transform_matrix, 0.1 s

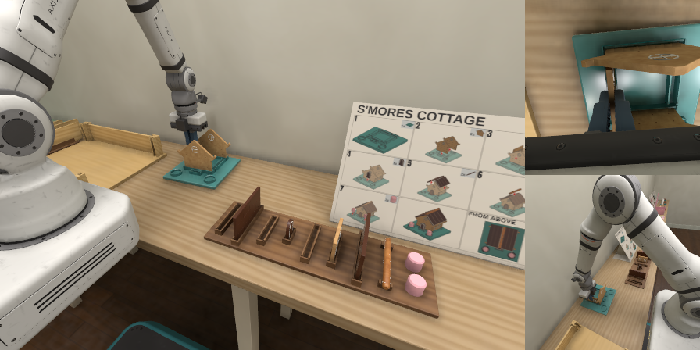R 532 38 68, 1 -1 -100, 6 -100 1, 6. Camera -109 -502 448, 78 35 -52, 40 -92 -1
matrix: 0.998 0.058 0.005 0.532 0.058 -0.998 -0.009 0.038 0.005 0.009 -1.000 0.068; gripper: 0.006

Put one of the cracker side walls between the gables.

matrix: 0.998 0.066 0.005 0.532 0.066 -0.998 -0.009 0.039 0.005 0.009 -1.000 0.068; gripper: 0.021
